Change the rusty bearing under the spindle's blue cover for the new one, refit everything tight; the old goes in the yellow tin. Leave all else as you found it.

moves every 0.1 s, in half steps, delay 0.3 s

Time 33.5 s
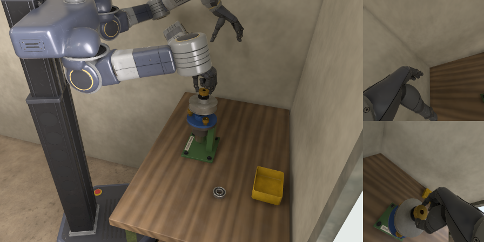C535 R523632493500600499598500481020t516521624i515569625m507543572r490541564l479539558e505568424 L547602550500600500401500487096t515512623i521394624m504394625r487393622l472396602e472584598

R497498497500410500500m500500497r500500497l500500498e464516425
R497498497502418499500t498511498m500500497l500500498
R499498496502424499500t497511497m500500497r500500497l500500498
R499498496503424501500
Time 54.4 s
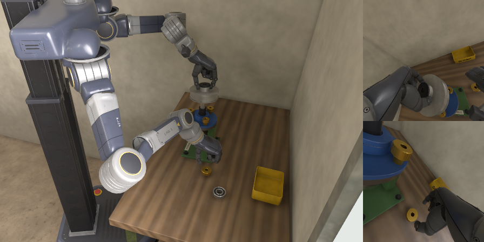C535 R529686453500600499599500512032t515514624i515579625m506543574r490540566l479539559e465626381 L523626493501600500401500488019t517477624i517430625m506455563r490458556l478459551e493592567

L511478574
L513494580e465510568
L511516576e460516567
L511536568e460530559
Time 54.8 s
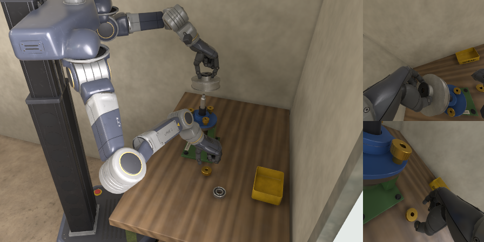C535 R528686453500600499599500512032t515514624i515579625m506543574r490540566l479539559e465626381 L525618501501600500401501488019t518477624i517430625m506455563r490458556l478459551e491588572

L506554553e464540545
L504562541e466540538
L504568532e469540529
L503572529e469546522
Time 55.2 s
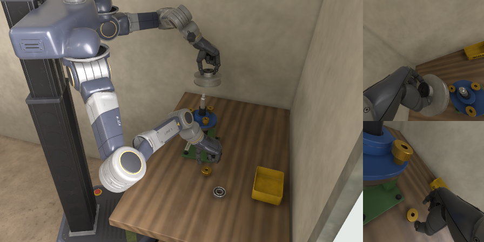C535 R528686453500600499599500512032t515514624i515579625m506543574r490540566l479539559e465626381 L528625517500600500401500488019t517477624i517430625m506455563r490458556l478459551e482593587

L502572525e471540520
L502572525500500500500e470536518
L502572527e469538516
L502572527e469536514
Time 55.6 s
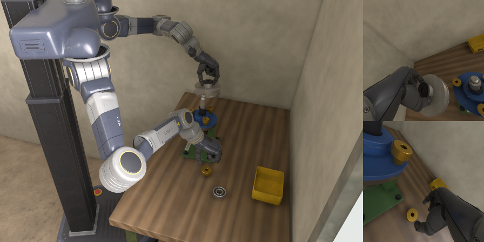C535 R529686453500600499599500512032t515514624i515579625m506543574r490540566l479539559e465626381 L529642524500600500401500488019t517477624i517430625m506455563r490458556l478459551e475603594

L502572525e471534509
L502570525e473532507
L502572527e473532507
L502572525e474530504
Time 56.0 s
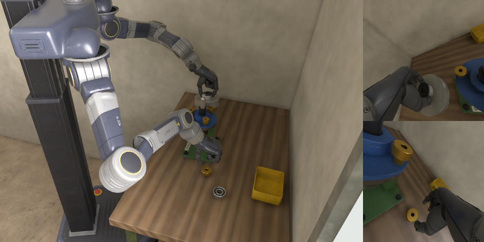C535 R528686453500600499599500512032t515514624i515579625m506543574r490540566l479539559e465626381 L530659530500600500401500488019t517477624i517430625m506455563r490458556l478459551e468611597

L503570524e477528501
L503566524e479526498
L500554521e483522499
L498538515e489516497
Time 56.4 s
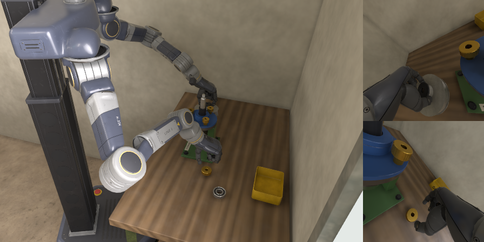C535 R528686453500600499599500512032t515514624i515579625m506543574r490540566l479539559e465626381 L531677536500600500401500488019t517477624i517430625m506455563r490458556l478459551e462619599

L500516506e497508497
L498500501e501500497
Le502498499
hold
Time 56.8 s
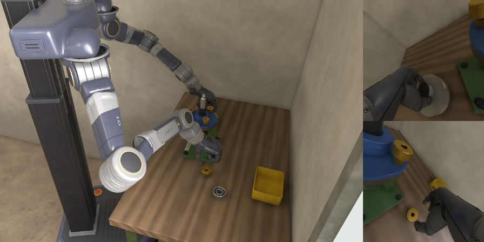C535 R528686454500600499599500512032t515514624i515579625m506543574r490540566l479539559e465626381 L532689540500600500401500488019t517477624i517430625m506455563r490458556l478459551e457624599

L498492501
hold
hold
L499492498
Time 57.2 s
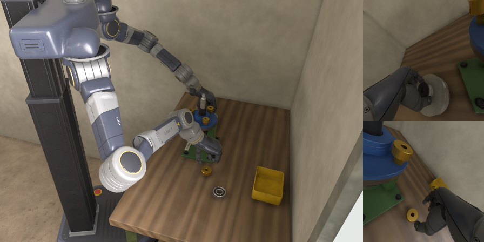C535 R528686453500600499599500512032t515514624i515579625m506543574r490540566l479539559e465626381 L532689540500600500401500488019t517477624i517430625m506455563r490458556l478459551e457624598

hold
L498492501
hold
hold
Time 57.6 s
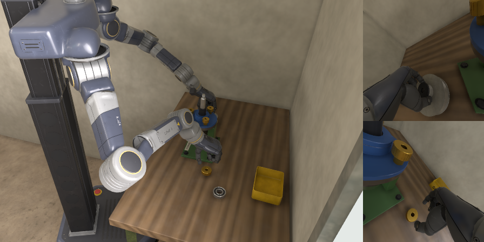C535 R528686453500600499599500512032t515514624i515579625m506543574r490540566l479539559e465626381 L532689540500600500401500488019t517477624i517430625m506455563r490458556l478459551e457624598

L497496499
L497500499
L497504499
L498504501
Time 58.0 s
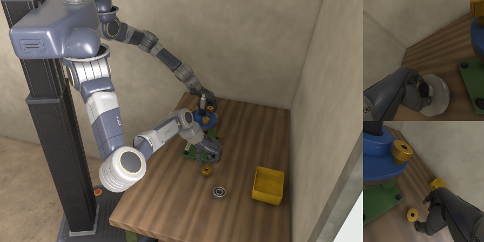C535 R528686453500600499599500512032t515514624i515579625m506543574r490540566l479539559e465626381 L532689540500600500401500488019t517477624i517430625m506455563r490458556l478459551e457624598

L498504501498500501500
L498506501
L496506501
L496506501
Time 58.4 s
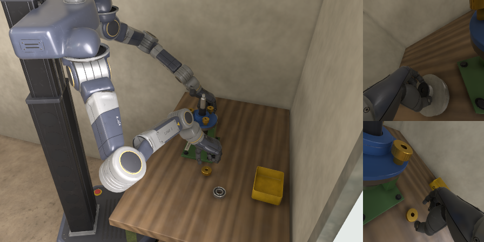C535 R528686453500600499599500512032t515514624i515579625m506543574r490540566l479539559e465626381 L532691540500600499401500488019t517476624i517430625m506455563r490458556l478459551e457625598

L498494501
hold
hold
hold
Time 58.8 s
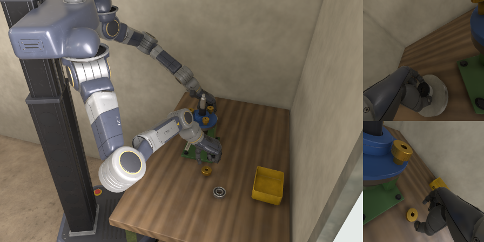C535 R528686453500600499599500512032t515514624i515579625m506543574r490540566l479539559e465626381 L532692540500600499401500488018t518476624i517430625m506455563r490458556l478459551e456626598

hold
hold
L497498499499500498500t501483496i501517496r500499500
Lt500497500i500503500r500499500
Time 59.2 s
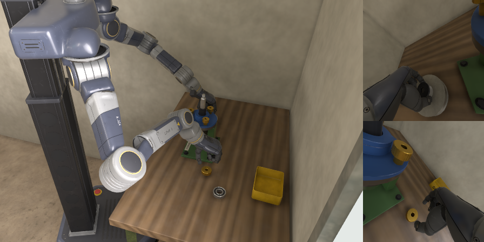C535 R528686453500600499599500512032t515514624i515579625m506543574r490540566l479539559e465626381 L532692540500600499401500488019t518476624i517430625m506455563r490458556l478459551e457626598

Lt500501500i500499500r500501500
L498496501t500503500i500498500r500501500
L496482501t500503500i500497500
L496464499t500507500i500494500m500500502r500500501l500501501
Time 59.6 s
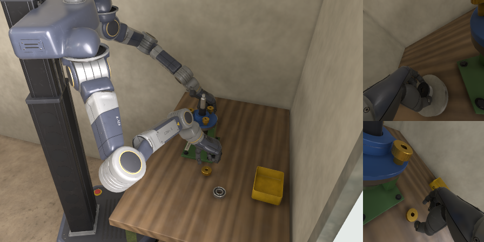C535 R528686453500600499599500512032t515514624i515579625m506543574r490540566l479539559e465626381 L532692540500600499401500488020t517477625i517429626m506455563r490457556l478459551e456626598

L494454489497502499500t499510500i499489500m500501506r500502503l501502503
L495448477493504498500i499492500m500502507r500501506l501501505e510482505
L492438461489506499500t498505500i498496500m500501507r500501504l500501504e516478503
L487430445485508500500m500500506r500500503l500500502e517480501
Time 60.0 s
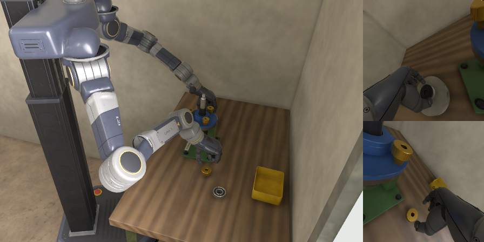C535 R528686453500600499599500512032t515514624i515579625m506543574r490540566l479539559e465626381 L532687539501600498401500488028t517482625i517424626m506455564r490458557l478459551e456625599

L485424438483510499500t499500500r500500502l500500503e518482498
L486422435483512499500e522482495
L486420435483512499500r500500502e525482492
L486422435483510499500m500500501r500500502l500500502e528484489
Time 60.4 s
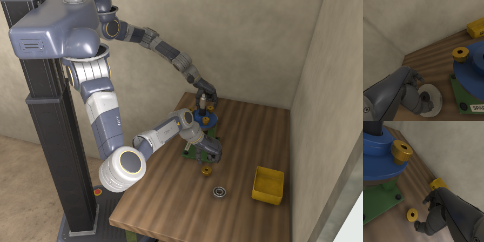C535 R528686453500600499599500512032t515514624i515579625m506543574r490540566l479539559e465626381 L530672529501599489400500493037t515489625i515417626m506457572r490460562l478461556e459621600

L485426433481510500500e529486487
L484432430479512500500r500500502e530488482
L483446428480514502500e528498476
L485464427480512502500e525508473
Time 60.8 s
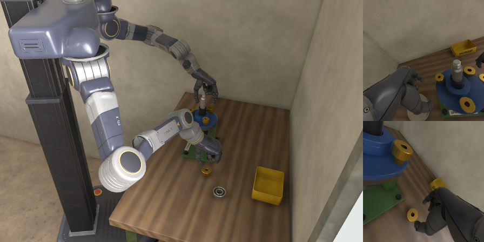C535 R528686453500600499599500512032t515514624i515579625m506543574r490540566l479539559e465626381 L527655514500597476400501502037t515489625i515418626m506456574r491460564l478461559e464617598

L488482441482510502500e517510476
L492492461487506500500e510510484
L494498481494504500500
hold
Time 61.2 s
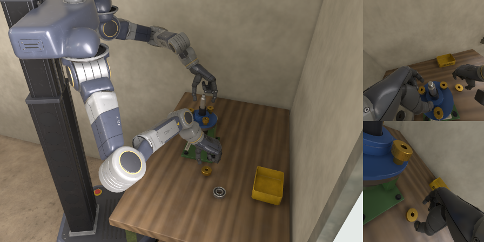C535 R528686453500600499599500512032t515514624i515579625m506543574r490540566l479539559e465626381 L524645498496592462401500511037t515489625i515418626m506456574r491460566l478461559e471616593

hold
hold
hold
hold
L498500501
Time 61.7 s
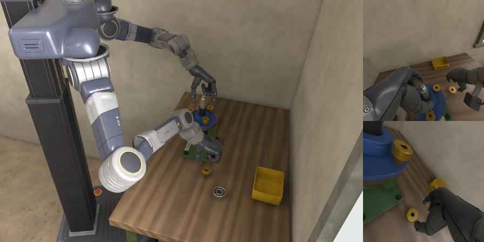C535 R528686453500600499599500512032t515514624i515579625m506543574r490540566l479539559e465626381 L523644494495591458401500514037t515489625i515418626m506456574r491460566l478461559e472617591

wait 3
L497512503t500495500i500504500
L495524506
L497526505
L499526503t500496500i500504500
L498524501t500494499i501508499m500500499
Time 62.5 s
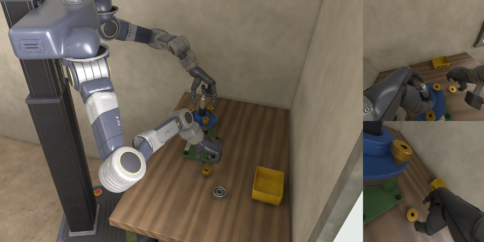C535 R528686453500600499599500512032t515514624i515579625m506543574r490540566l479539559e465626381 L523646494495591458401500514034t515487625i515419626m506456574r491460566l478461559e471618591

L498522501t500498500i500503500m499500500
L498512501
hold
hold
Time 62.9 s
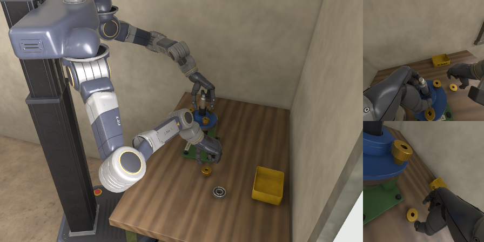C535 R528686453500600499599500512032t515514624i515579625m506543574r490540566l479539559e465626381 L523652494495591458401500514025t515481624i515426625m506456574r491460566l478461559e469622591

Lt500495500i500507500m501500500
hold
Li500507500
Lt500496500i500508500
Lt500496500i500507500
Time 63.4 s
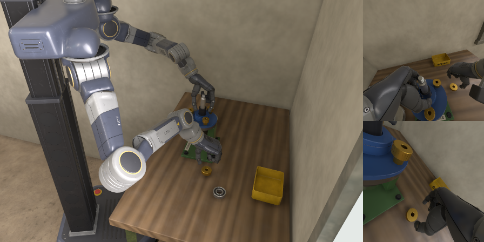C535 R528686453500600499599500512032t515514624i515579625m506543574r490540566l479539559e465626381 L523653494495591458401500514023t515480625i515428626m506457574r491460566l478461559e468623591

Lt500495500i500503499
Lt500499500i501506499
Lt500491498i501513497m500500499r500500499l501500499
Lt501483495i503521493m500500497r500500497l501500497
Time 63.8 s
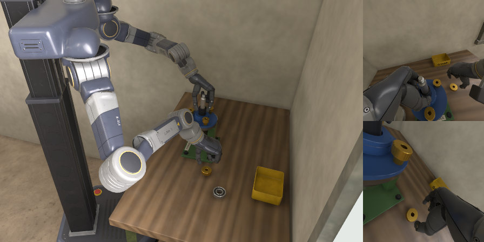C535 R528686453500600499599500512032t515514624i515579625m506543574r490540566l479539559e465626381 L523653494495591458401501514015t515476625i515434627m507457574r491460566l478461559e468623591

Lt502478493i504525490
Li504524491m500500497r500500497
Lm500500497r500500497l500500498
Lm500500497l500500498
Lm500500497r499500497l501499498
